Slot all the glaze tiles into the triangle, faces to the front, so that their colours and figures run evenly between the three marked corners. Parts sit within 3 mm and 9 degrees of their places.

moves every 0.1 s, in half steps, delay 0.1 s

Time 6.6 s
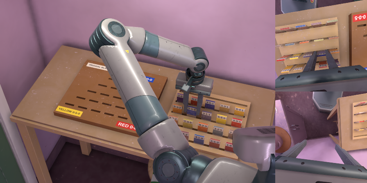C546 R661771496500600500419500559128e687721417 L542809520500600500406500534037e470702497

L468412528
L443432548
L422460568
L410482578
L405494583
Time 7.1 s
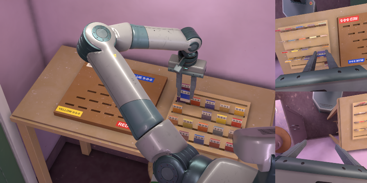C546 R661771496500600500419500559128e686721417 L532796529501600499406501534037e458705490

L405498583
L405498583
L403498583
L403498585
L403498585
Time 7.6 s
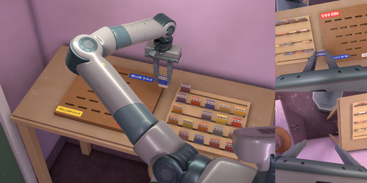C546 R661771496500600500419500559128e687721417 L511796548501600499406501534037e451713489

L403498585
L403498585
L403498585
L403500583
L406508582
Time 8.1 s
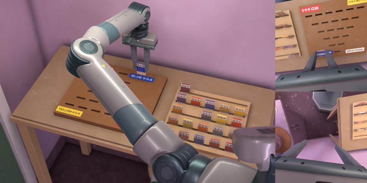C546 R661771496500600500419500559128e687721417 L490796567501600499406501534037e454716492

L412520576
L433540559504500503500
L456556540
L479556519
L491544505
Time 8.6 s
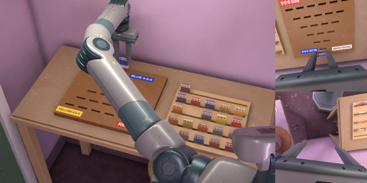C546 R661771496500600500419500559128e687721417 L474804581500600499406500534037e460721499

L498522500
hold
L501500496
L501498496
hold
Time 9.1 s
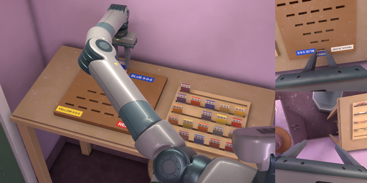C546 R661771496500600500419500559128e687721417 L474808582500600500406500534037e460722499

hold
hold
L501494494
hold
hold
hold
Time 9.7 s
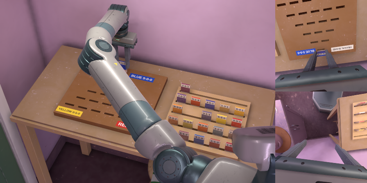C546 R661771496500600500419500559128e687721417 L474808582500600500406500534037e460722499

hold
L501500494
L501506494
L501510494
L501510494
L501510494
L501510494
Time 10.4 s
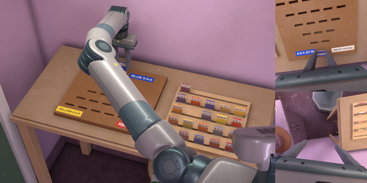C546 R661771496500600500419500559128e687721417 L474811581500600500406500534037e460723499

L501510496
L501510496
L501510496
L501510496
L501510496
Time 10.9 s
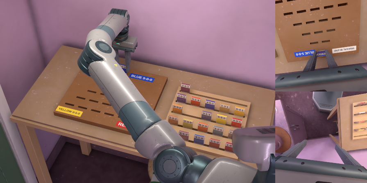C546 R661771496500600500419500559128e687721417 L474814582500600500406500534037e460724499

L501508496
hold
hold
L499498496500500500510
L499498496500500500509
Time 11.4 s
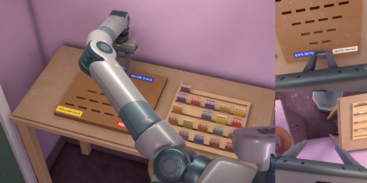C546 R661771496500600500419500559128e687721417 L474815581500600500406500534041e460725500

hold
L501496496
L501492496
L501474496
L503452494
